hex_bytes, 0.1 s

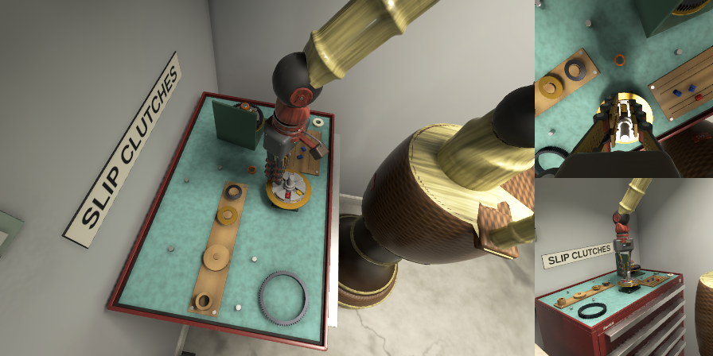R 67 535 341, 0 100 1, 64 0 77, 18. Camera 609, 7 85 52, 100 -8 0

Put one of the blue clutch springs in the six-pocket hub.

8058097C57FD7FF81DCD7
